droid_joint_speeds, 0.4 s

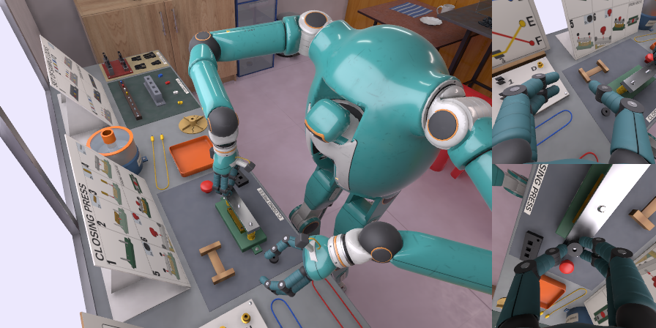R joints 89 42 -78 103 87 -83 44, 422 -61 100, -1 0 -100, 83 56 -1, 16, tips 0 -18 145, 12 16 146, -12 16 146. L joints 22 76 -20 127 -121 40 -71, 473 234 161, 66 -47 -58, -58 -81 1, 44, tips 0 31 145, 12 -30 146, -12 -30 147. Torso joints 480. Base. Camera 672 495 809, -34 -61 -71, -87 49 -1

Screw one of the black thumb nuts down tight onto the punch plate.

[-0.03, -0.02, 0.03, -0.01, -0.02, -0.03, 1.96, 0.99, 0.000, 0.000, 0.000, 0.000, 0.000, 0.000, 0.000, 0.000, 0.000, 0.00, 0.00, -0.01, 0.00, 0.00, 0.00, 0.00, 0.65, 0.000, 0.000, 0.000, 0.000, 0.000, 0.000, 0.000, 0.000, 0.000, 0.001, 0.000, 0.000, 0.000]
